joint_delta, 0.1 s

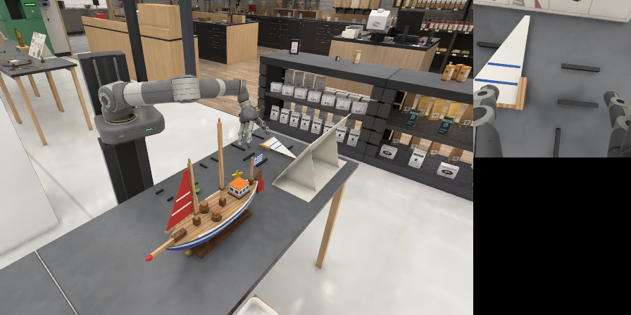R joints -28 76 76 96 104 -98 46, 344 605 100, 46 17 -87, 35 -94 0, 152, tips 0 -92 176, 30 125 157, 0 90 178, -30 125 157. Torso joints 814. Base. Camera 1353 -191 776, -71 46 -53, 54 84 1

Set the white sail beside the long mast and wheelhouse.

R439533517395539496441499t500500500i500500500m500500500 B500500500
